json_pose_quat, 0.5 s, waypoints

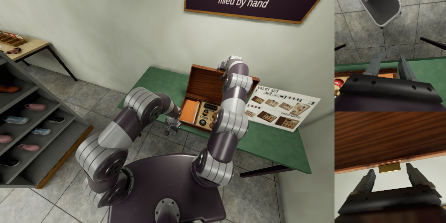R 686 -547 1166, 65 -37 -67, 49 87 0, 86. L 336 -93 976, 1 -1 -100, 71 70 0, 49. Base. Head -8 55. Camera 15 -13 1672, 57 -8 -82, -14 -99 0
{"right": {"position": [0.686, -0.547, 1.166], "rotation": [0.395, 0.233, 0.882, -0.104], "gripper": 0.086}, "left": {"position": [0.336, -0.093, 0.976], "rotation": [0.005, 0.385, 0.923, -0.002], "gripper": 0.049}, "base": [0.000, 0.000, 0.000], "head": [-0.140, 0.960]}

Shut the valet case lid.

{"right": {"position": [0.692, -0.550, 1.158], "rotation": [0.397, 0.233, 0.882, -0.105]}}
